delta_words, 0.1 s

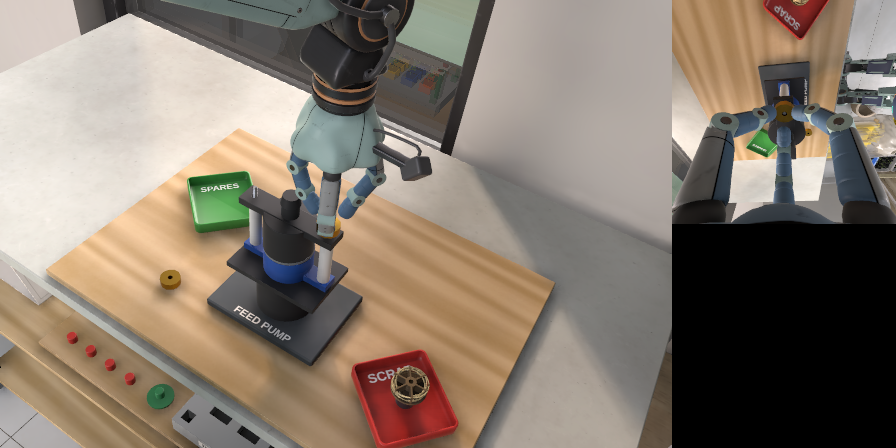R 36 471 487, 0 100 1, -92 0 -39, 22, tips 0 -19 146, 16 10 147, -17 10 147. Camera 689, 6 71 70, 100 -9 0

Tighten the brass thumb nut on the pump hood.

R down 5 tipaway 0 close 4t500502499i497498498m504498498
